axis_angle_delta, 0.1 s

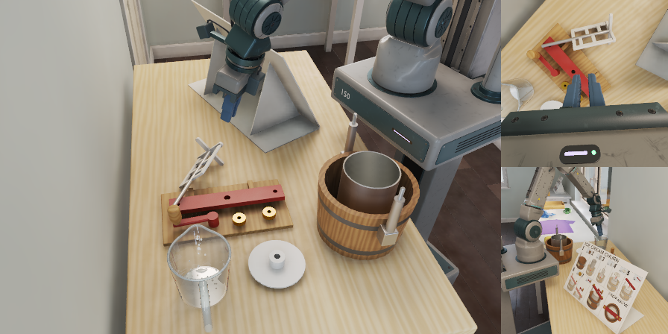R 526 -13 232, 15 -21 -97, -82 -58 0, 11. Base. Camera 839 640 724, -36 -66 -66, -87 49 0

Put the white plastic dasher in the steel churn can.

position: 1.4 -0.2 -1.7; rotation: -0.20 -0.14 -0.97 9.3; gripper: 1.4
base: 0.0 0.0 0.0
